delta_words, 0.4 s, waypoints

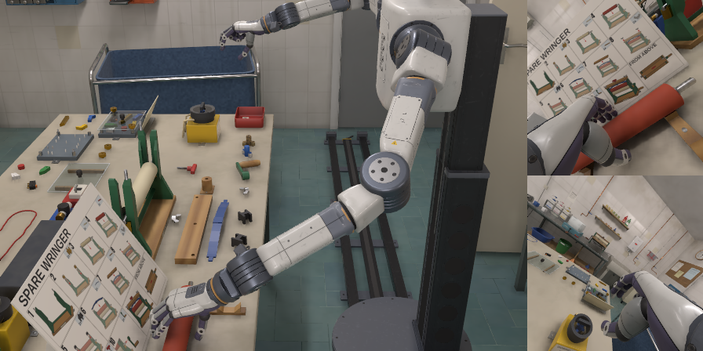R -116 549 2024, -49 87 7, -86 -50 12, 52, tips 15 13 124, 24 80 125, 7 80 125, -10 40 66, -22 39 59. L -189 849 976, -26 97 1, 96 26 -5, 66, tips 15 -6 125, 21 -87 126, 4 -88 126, -12 -89 122, -27 -90 109. Base. Camera 882, -1 45 89, 100 2 0

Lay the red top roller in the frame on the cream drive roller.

R right 0t500500500i500501500m500500500r500500500l500500500 L right 0 close 24t500489500i500514500m500516500r500515500l500515500 B500500500
